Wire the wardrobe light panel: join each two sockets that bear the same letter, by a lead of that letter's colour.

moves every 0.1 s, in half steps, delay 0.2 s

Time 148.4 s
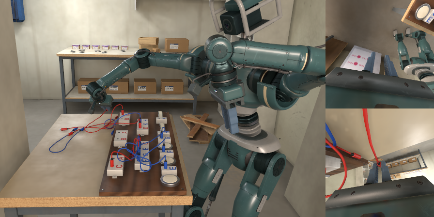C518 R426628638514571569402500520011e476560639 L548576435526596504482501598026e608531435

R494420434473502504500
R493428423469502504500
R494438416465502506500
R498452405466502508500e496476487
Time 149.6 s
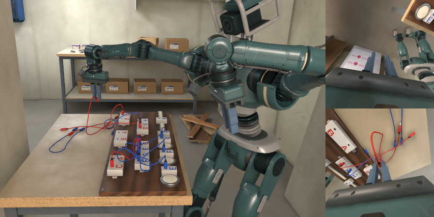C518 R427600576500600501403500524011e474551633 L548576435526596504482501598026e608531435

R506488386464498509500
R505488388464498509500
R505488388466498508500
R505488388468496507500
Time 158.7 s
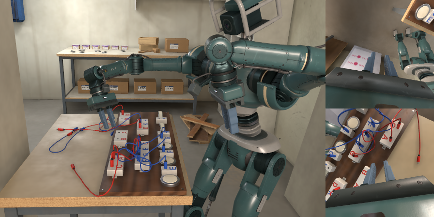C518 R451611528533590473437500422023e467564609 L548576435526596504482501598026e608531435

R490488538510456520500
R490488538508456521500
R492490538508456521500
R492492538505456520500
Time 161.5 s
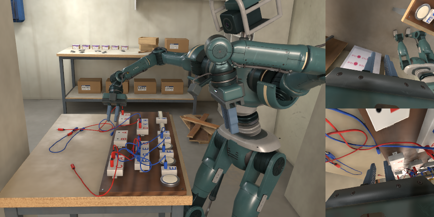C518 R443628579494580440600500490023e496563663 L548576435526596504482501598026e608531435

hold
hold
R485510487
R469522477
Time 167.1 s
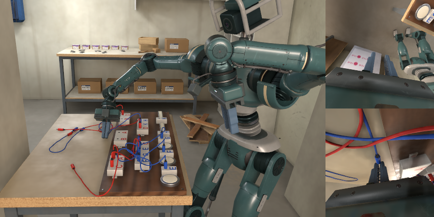C518 R436640562494580440599500490004e483569649 L548576435526596504482501598026e608531435

R500502500
hold
hold
hold
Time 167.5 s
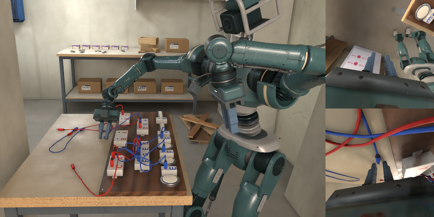C518 R435640561493580440599500489024e483569649 L548576435526596504482501598026e608531435

hold
R499490503498500501500
R501476506494502501500
R503464519489500501500
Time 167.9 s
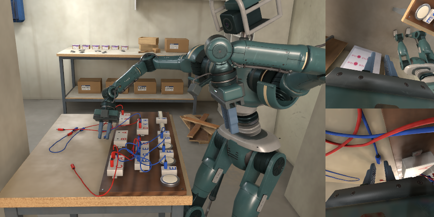C518 R435640562493580440599500489024e483569649 L548576435526596504482501598026e608531435

R504458536487500502500
R504468536491500500500
R503486519496500500500
R500498504
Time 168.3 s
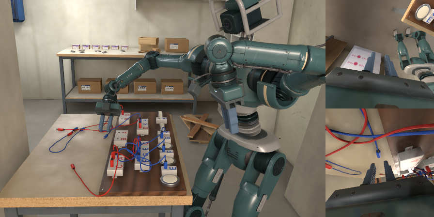C518 R436632568492575434599500488024e489566656 L548576435526596504482501598026e608531435

hold
hold
R503510501500508500500
R504522504500516500500
R504524504500512500500
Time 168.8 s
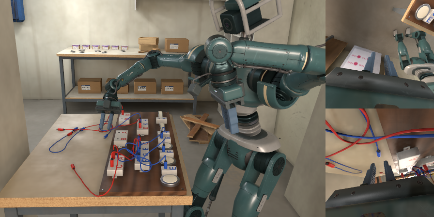C518 R436631568492574434599500488024e490566657 L548576435526596504482501598026e608531435

R501522502
R500524500
R500526500
R500520500
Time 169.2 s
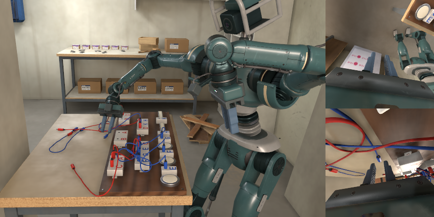C518 R437637569487574434598500481024e490567657 L548576435526596504482501598026e608531435

R500514500
hold
hold
hold
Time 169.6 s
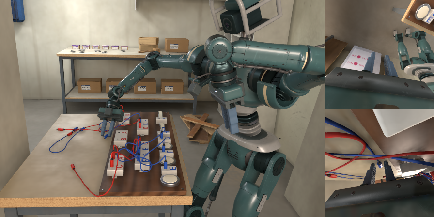C518 R437640569487574434598500481024e489568656 L548576435526596504482501598026e608531435

R500504500500502500483
hold
hold
R496504502
hold
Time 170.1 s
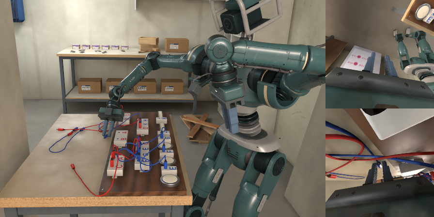C518 R437640569487574434598500480011e489568656 L548576435526596504482500598026e608531435

hold
R497496499
R496484493
R497466479502498499500
R495456467504498500500
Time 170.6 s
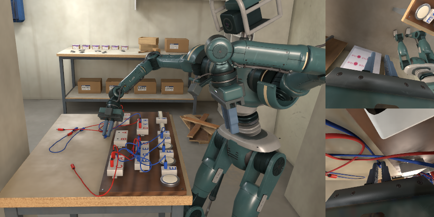C518 R437640568487574434598500480011e489567656 L548576435526596504482501598026e608531435

R492456448506500499500
R493462428510498497500
R491466415514498497500
R490468411514498497500e449490425
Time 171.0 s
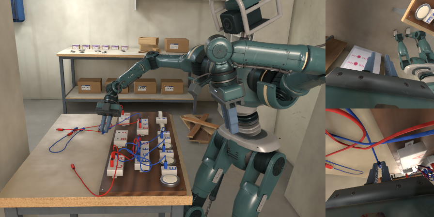C518 R436631559488577437598500481011e484567650 L548576435526596504482501598026e608531435

R491470413514498497500e454486420
R491470413515498499500e457484414
R492470412515498499500
R492470412514498497500
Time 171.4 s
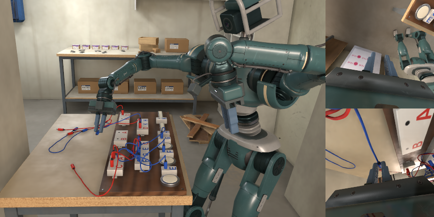C518 R434624540491584446598499483011e473564632 L548576435526596504482501598026e608531435

R497466417516498496500
R506462426523498497500
R515460446528498497500
R522464473528498497500
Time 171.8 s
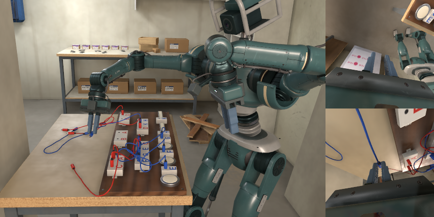C518 R432616521494590458599499484011e467560609 L548576435526596504482501598026e608531435

R523472493523500497500
R518480500519500497500
R512488501513500498500
hold
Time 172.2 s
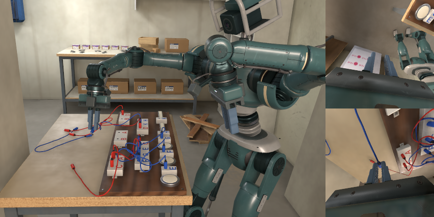C518 R437609516496597476599500485011e467554598 L548576435526596504482501598026e608531435

hold
hold
hold
hold
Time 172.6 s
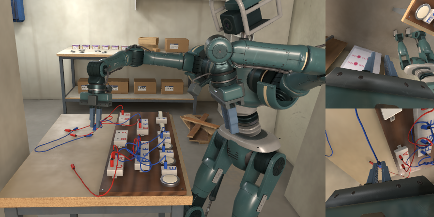C518 R438608516496598480599501485011e468553597 L548576435526596504482501598026e608531435

R500502500499500498500
hold
hold
hold
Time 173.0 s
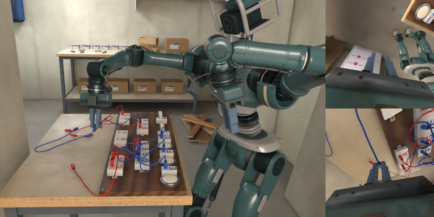C518 R438608516497598479599500485011e468553597 L548576435526596504482501598026e608531435

R512494519506500499500
R523490542515500499500
R534484564523502497500
R542482580527502496500
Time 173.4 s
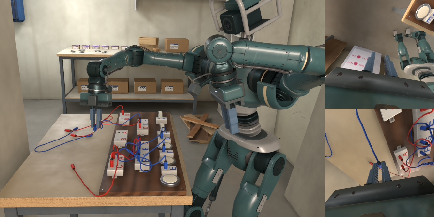C518 R440608519498598483599500485011e468552600 L548576435526596504482500598026e608531435

R545480587529502495500
R545480587530502494500e506474539
R547482586532502493500e507474532
R550484587532502493500
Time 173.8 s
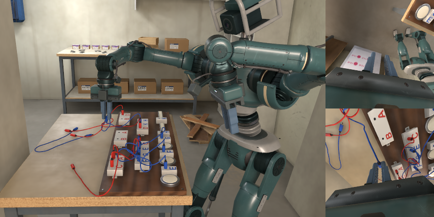C518 R449604536500600502599500484011e469547609 L548576435526596504482500598026e608531435

R552486588535502494500
R553488585537502493500
R555490584537502493500e511468517
R555490584537502493500e515452513
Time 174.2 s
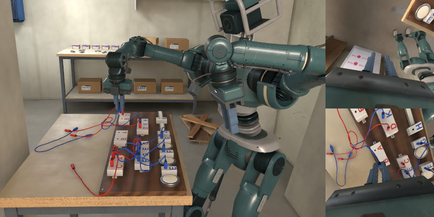C518 R460601556504596527598500482011e470544615 L548576435526596504482500598026e608531435

R557490583536504491500e512468516
R558494581534504492500e507490519
R557504566529502495500e503500514
R559516547522500496500e499506503
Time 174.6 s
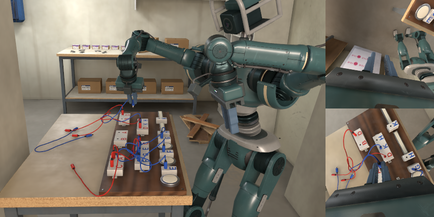C518 R473599574510585551598500480011e473537620 L548576435526596504482500598026e608531435

R554520533517500494500
R546520526513500496500
R543520523510502497500
R544518521510500497500
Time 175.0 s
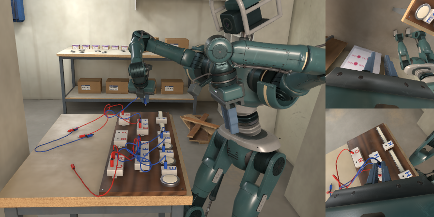C518 R485602584513576564598500481011e472539620 L548576435526596504482500598026e608531435

R544518521510500497500
R541520524510500497500
R534526528510500497500
R525532528506502499500e497512499
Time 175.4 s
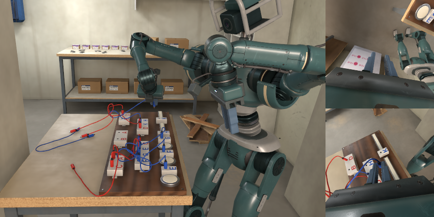C518 R494607589514570570598500480011e471542619 L548576435526596504482500598026e608531435

R515536530
R505536533502500499500
R499538534
R498536537e504530531
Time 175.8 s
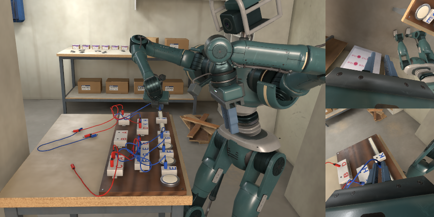C518 R499614595515567573598500480011e471545621 L548576435526596504482500598026e608531435

R495530540e509528545
R494522543e512516547
R496516538
R497512530
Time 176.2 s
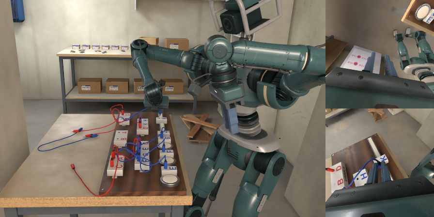C518 R498621604515567573598499480011e473551630 L548576435526596504482500598026e608531435

R498510523
R499508516
R499504507
hold
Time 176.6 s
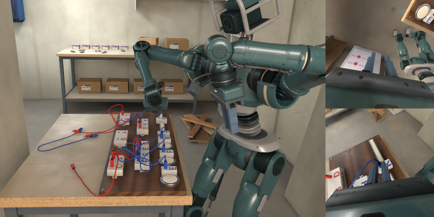C518 R498624610515567573598500480011e475552635 L548576435526596504482501598026e608531435

hold
hold
hold
hold
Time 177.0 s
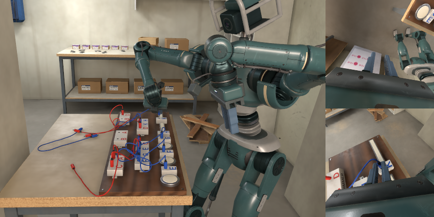C518 R498624611515567573598500480011e475552635 L548576435526596504482500598026e608531435

R500498500
hold
hold
hold
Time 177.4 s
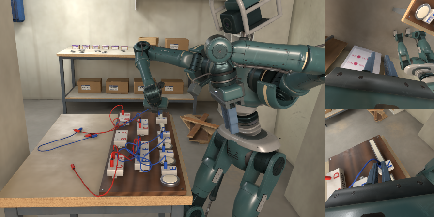C518 R498624611515567573598500480011e475552635 L548576435526596504482501598026e608531435

hold
hold
R500502500
R500506500
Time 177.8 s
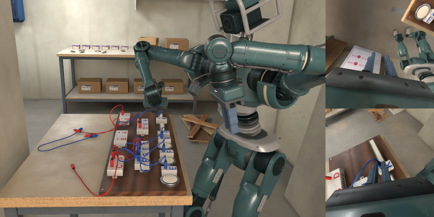C518 R498624611515567573598500480011e475552635 L548576435526596504482501598026e608531435

R500508500
R500510500
R500510500
R500510500
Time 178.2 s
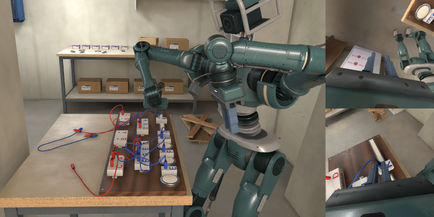C518 R498625611515567573598500480011e474553635 L548576435526596504482501598026e608531435

R500510500
R500510500
R500512500
R500514500498500501500
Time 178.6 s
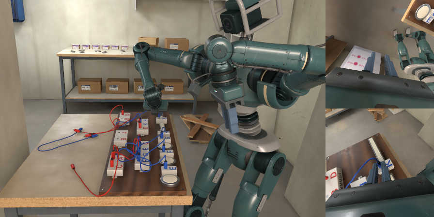C518 R498627611515566573598500480011e474554634 L548576435526596504482501598026e608531435

R500516500
R500518500
R500518500
R500518500
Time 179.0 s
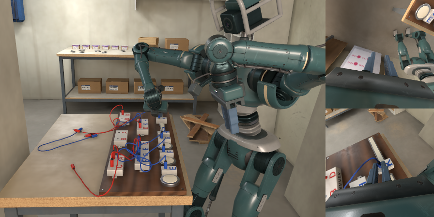C518 R498629611515566574598500480011e473555632 L548576435526596504482500598026e608531435

hold
hold
hold
R501508502497500499500
